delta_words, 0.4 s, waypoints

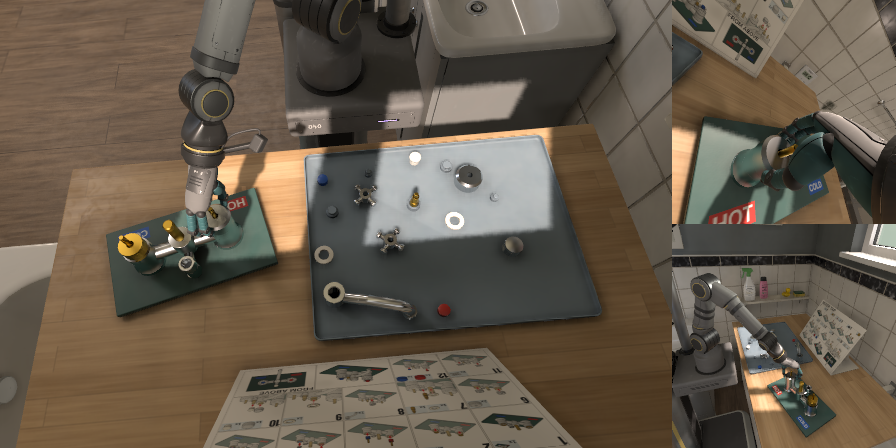R -232 664 320, 0 100 0, -39 0 -92, 44, tips 13 12 104, 20 69 105, 5 68 105. Base. Camera 1600, -3 91 41, 100 3 0

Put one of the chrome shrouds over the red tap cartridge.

R down 5 tipaway 0 close 15t501521496i499488499m500490498 B500500500
